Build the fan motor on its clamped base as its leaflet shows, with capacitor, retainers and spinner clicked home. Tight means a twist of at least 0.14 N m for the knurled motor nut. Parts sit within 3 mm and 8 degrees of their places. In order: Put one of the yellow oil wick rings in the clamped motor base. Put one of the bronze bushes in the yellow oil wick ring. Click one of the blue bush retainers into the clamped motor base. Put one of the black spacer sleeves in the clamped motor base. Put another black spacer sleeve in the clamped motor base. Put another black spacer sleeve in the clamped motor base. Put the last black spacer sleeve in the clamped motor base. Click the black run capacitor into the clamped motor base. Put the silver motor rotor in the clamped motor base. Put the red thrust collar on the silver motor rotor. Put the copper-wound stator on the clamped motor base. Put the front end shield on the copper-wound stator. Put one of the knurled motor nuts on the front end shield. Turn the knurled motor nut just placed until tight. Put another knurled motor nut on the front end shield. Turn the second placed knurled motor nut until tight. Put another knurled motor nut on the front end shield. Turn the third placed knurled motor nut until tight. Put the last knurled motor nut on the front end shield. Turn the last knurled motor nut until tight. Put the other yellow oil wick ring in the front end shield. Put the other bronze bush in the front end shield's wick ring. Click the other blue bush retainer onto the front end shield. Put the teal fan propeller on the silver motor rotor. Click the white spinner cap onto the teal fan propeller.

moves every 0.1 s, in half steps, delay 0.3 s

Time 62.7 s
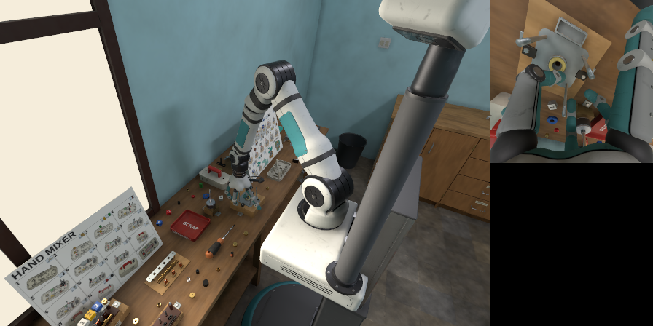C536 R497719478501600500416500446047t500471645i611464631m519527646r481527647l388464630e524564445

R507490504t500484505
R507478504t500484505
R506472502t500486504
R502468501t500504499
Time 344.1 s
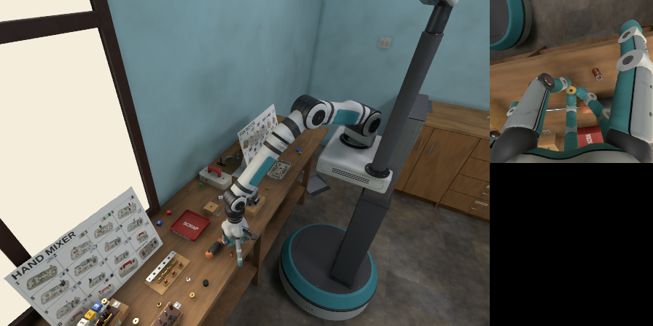C536 R494728422500600500400500509015t500485646i599468640m509512646r490513646l399467638e558597462

R506416513500488500500l501500500
R517412542500464500500
R532418574503440499500
R540436598502428501500
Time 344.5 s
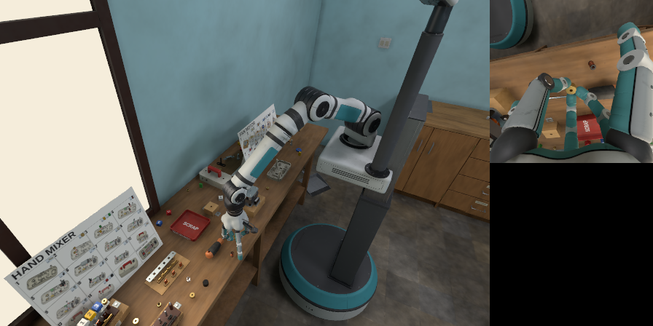C536 R494717422500600500400500508015t500485646i597468641m509512646r490513646l401468640e561589464

R544458611500424500500
R546468613501422498500
R544470612503422499500
R544470612503422499500
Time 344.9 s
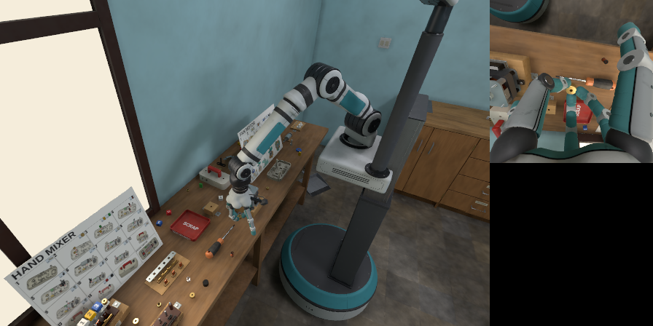C536 R500700437499600500405499468015t500485646i597468641m509512646r490513646l402468640e569571474

R545468615503424499500
R546468613502430501500
R543470608503440499500
R536476586503456499500
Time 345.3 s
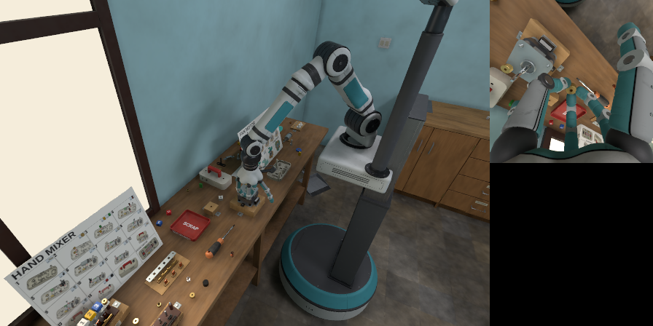C536 R509693462499600500440499420015t500485646i597468641m509512646r490513646l402468640e577558487

R526484560501472498500
R512492532501486498500
R505496510
hold
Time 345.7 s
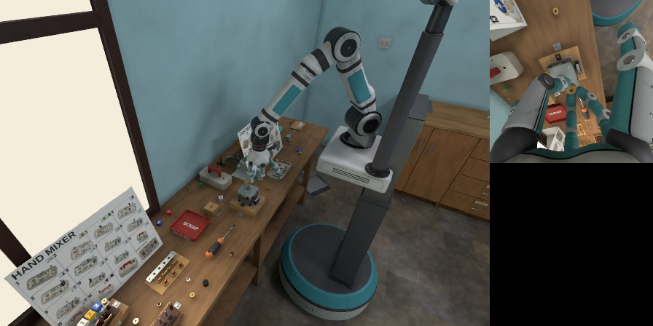C536 R518687484499600500481500402015t500485646i597468641m509512646r490513646l402468640e587549498

R502498501
hold
hold
B500504500
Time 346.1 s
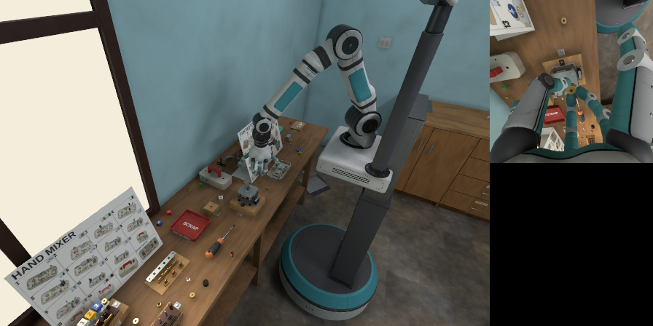C536 R520686488500600500488500401015t500485646i597468641m509512646r490513646l402468640e588548500

B500514500
B500527501
B500536501
B501537501
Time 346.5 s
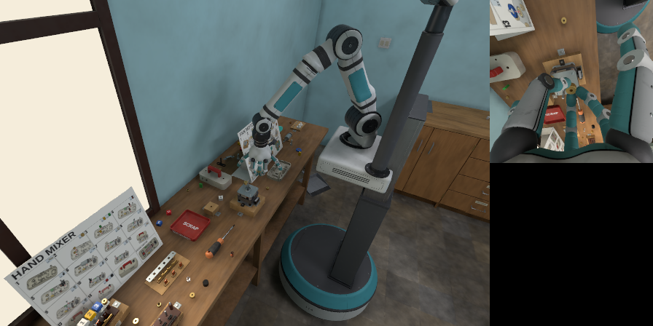C536 R519686488500600500487500401015t500485646i597468641m509512646r490513646l402468640e588549499

B501530501
B500517501
R507496509499500502500
hold
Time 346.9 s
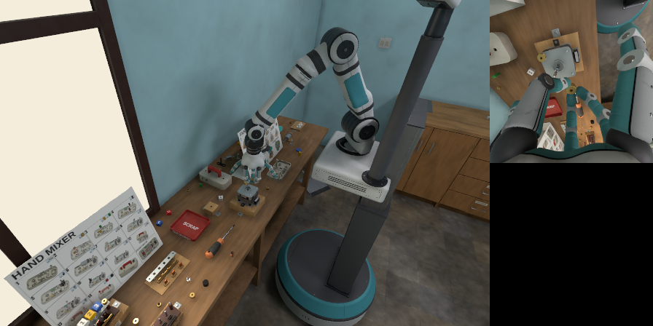C536 R511687473500600500488500401015t500485646i597468641m509512646r490513646l402468640e580549487

hold
hold
hold
hold
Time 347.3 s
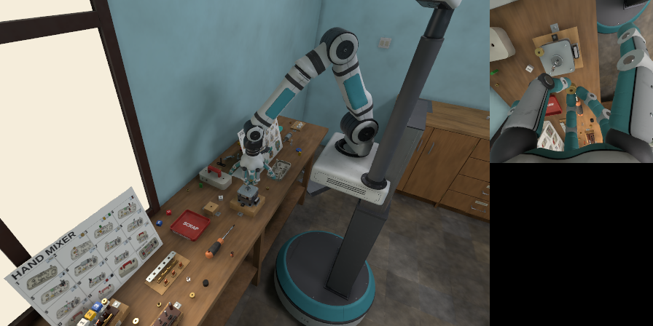C536 R510686473500600500488500401015t500485646i597468641m509512646r490513646l402468640e579548483

hold
hold
R503496503
R505498504
